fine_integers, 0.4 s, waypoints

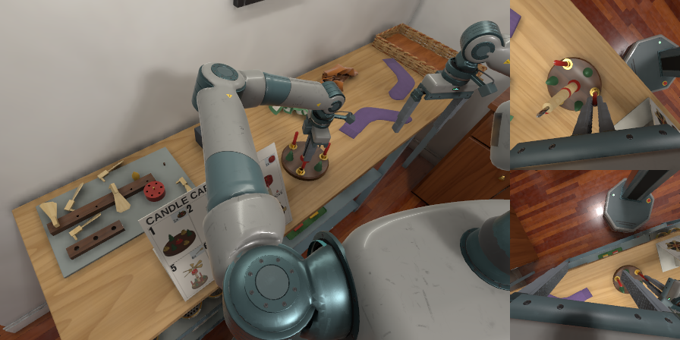R 501 -329 325, 0 0 -100, 0 100 0, 128. L 583 -60 121, 0 0 -100, -99 12 0, 12. Base. Camera -1 299 885, 57 -17 -80, -18 -98 9
50103,-32882,32505,-5,-31394,-4,12800,58316,-5971,12055,-20773,23509,-33,1174,0,0,0

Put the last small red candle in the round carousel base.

50116,-32876,32481,-5,-31404,19,12800,58259,-5777,11967,-20785,23515,-68,869,1,-2,2
